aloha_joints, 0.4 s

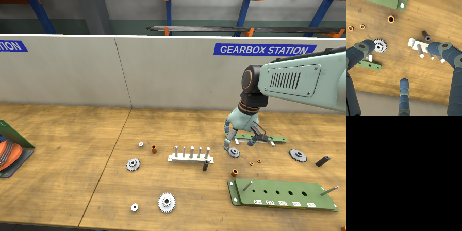R joints 0 2 105 -1 65 -75, 402 -1 227, -1 -1 -100, 25 97 -1, 90, tips 0 -59 146, 43 25 147, -43 25 146. Torso joints 250. Base. Camera 57 215 646, 75 4 -66, 6 -100 0
[-0.004, 0.031, 1.831, -0.010, 1.129, -1.309, 0.63, 0.000, -0.059, 0.146, 0.043, 0.025, 0.147, -0.043, 0.025, 0.146, 0.250, 0.000, 0.000, 0.000]

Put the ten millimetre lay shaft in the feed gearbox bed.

[-0.212, 0.145, 1.815, -0.043, 1.034, -0.937, 0.38, 0.000, -0.043, 0.144, 0.025, 0.015, 0.133, -0.025, 0.015, 0.133, 0.250, 0.000, 0.000, 0.000]
